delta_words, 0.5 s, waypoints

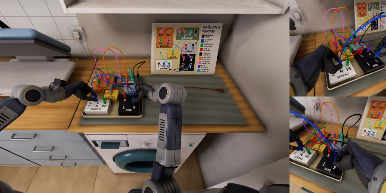R -45 457 394, -57 82 3, 0 -4 100, 0, tips 15 36 125, 16 58 127, 6 45 63, -10 43 56, -22 42 51. L -238 458 401, 58 81 5, 0 6 -100, 0, tips 17 -37 124, 16 -59 127, 7 -45 62, -10 -43 55, -22 -42 50. Base. Head 0 48. Camera 1450, 0 75 67, 100 0 0

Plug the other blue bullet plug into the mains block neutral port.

R right 0 close 1t503517494i502483494m500499501r500500500l500500500 L right 0t499494498i502509497m500500503r500501502l501501501 B500500500
